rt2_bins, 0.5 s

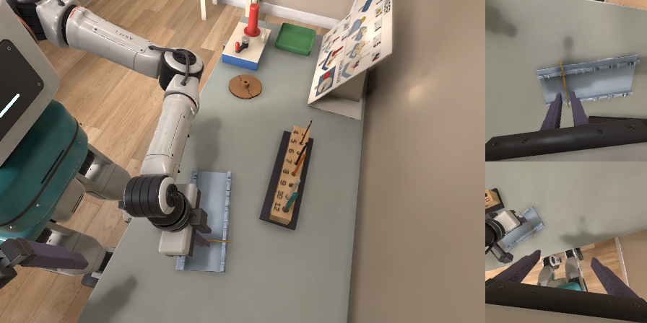R 280 -221 254, 4 9 -99, -52 -85 -10, 128. L 465 -47 63, 24 4 -97, -15 99 0, 21. Base. Camera 542 -174 678, -4 49 -87, 98 20 7

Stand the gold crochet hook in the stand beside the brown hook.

0 128 128 128 128 128 128 0 128 128 102 128 128 128 214 128 128 128
